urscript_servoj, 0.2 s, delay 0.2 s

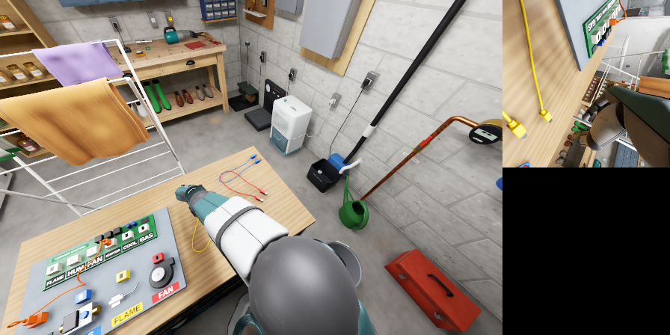R joints -100 34 103 -12 -72, -26 663 96, 47 64 -61, -86 50 -14, 14, tips 15 27 124, 15 67 125, 6 44 75. Torso joints 579. Base. Head 58 52. Camera -20 237 684, 33 52 -79, 85 -53 0
servoj([-1.7409, 0.5905, 1.7917, -0.2010, -1.2565])
rq_move(219)
set_thumb([0.015, 0.027, 0.124])
set_index([0.015, 0.067, 0.125])
set_middle([0.006, 0.044, 0.075])
set_torso([0.579])
set_base([0.000, 0.000, 0.0000])
set_head([1.0128, 0.9076])

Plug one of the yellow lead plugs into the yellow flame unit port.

servoj([-1.7250, 0.6513, 1.8232, -0.2929, -1.2589])
set_base([0.000, 0.000, -0.0005])
set_head([1.0103, 0.9070])
